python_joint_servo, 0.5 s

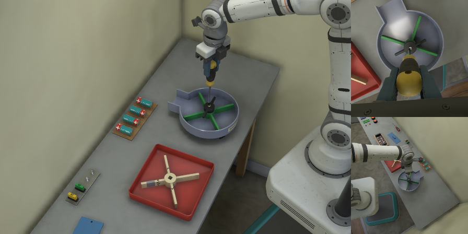R joints -15 11 110 0 59 16, 495 114 265, 1 0 -100, -3 -100 0, 31. Torso joints 487. Base. Camera -209 954 1268, 48 -46 -75, -69 -72 0
arm.servo_j([-0.255, 0.186, 1.919, 0.001, 1.029, 0.281])
arm.gripper.move(0.031)
torso.move(0.487)
base.move(0.000, 0.000, 0.000)

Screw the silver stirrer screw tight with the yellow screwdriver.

arm.servo_j([-0.250, 0.182, 1.937, -0.003, 1.020, 1.526])
arm.gripper.move(0.001)
base.move(0.000, 0.000, 0.001)
